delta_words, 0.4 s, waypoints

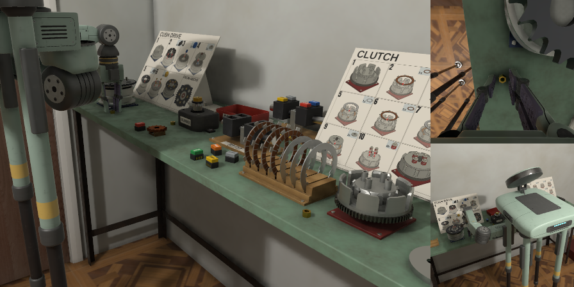R -361 332 1417, 0 100 0, 80 0 60, 27. Base. Camera 356, 0 31 95, 100 -1 0

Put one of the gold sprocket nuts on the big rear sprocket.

R down 6 tipaway 0 B500500500
